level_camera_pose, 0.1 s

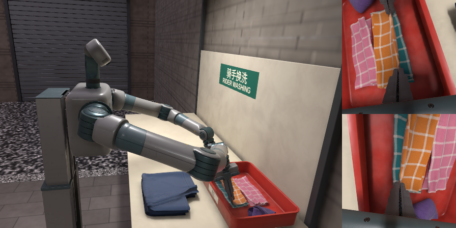R 329 733 1026, 31 95 -8, 95 -30 11, 3. L 307 733 1215, 32 89 -31, -95 31 -10, 2. Base. Camera 775, 1 29 96, 100 -4 0
R582683506531595492595470511003 L577683554532589469405531490002 B500500500

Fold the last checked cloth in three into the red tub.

R582683506532595492595469511000 L577683554532589469405531490000
